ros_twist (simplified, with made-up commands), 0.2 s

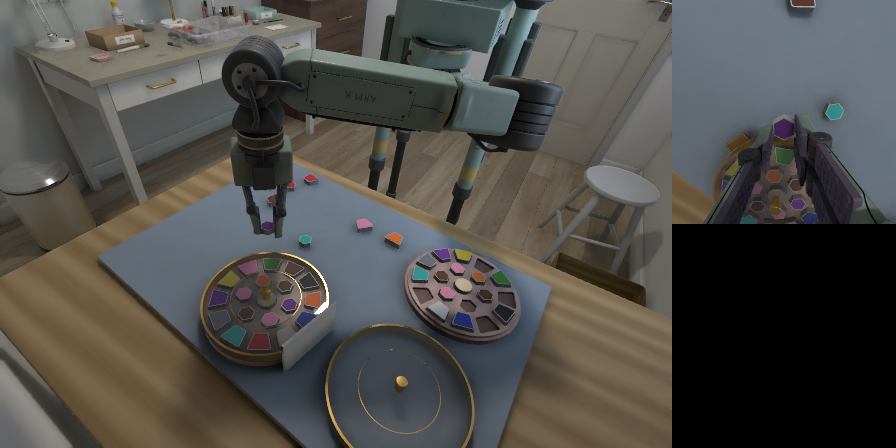R 717 -114 862, 0 0 -100, -64 77 -1, 21. Base. Camera 1068 176 1257, -68 -32 -66, -47 88 7

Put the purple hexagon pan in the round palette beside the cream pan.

twist: {linear: {x: -0.040, y: 0.276, z: 0.009}, angular: {x: 0.00, y: -0.01, z: -0.60}}
gripper: {position: 0.015}
cmd_vel: {linear: {x: 0.000, y: 0.000}, angular: {z: 0.00}}
